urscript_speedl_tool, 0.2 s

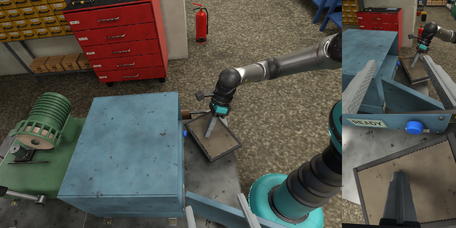R 56 645 411, -34 88 -33, -8 33 94, 0. L 29 366 82, -15 23 96, 98 -8 17, 80. Camera 702, -10 77 63, 99 13 0

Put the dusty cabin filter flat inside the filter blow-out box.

speedl(in_tool([-0.106, -0.058, -0.015, 0.06, -0.05, -0.14]), a=5) # right
rq_move(253) # right
speedl(in_tool([0.000, 0.000, 0.000, 0.00, 0.00, 0.00]), a=5) # left
rq_move(0) # left
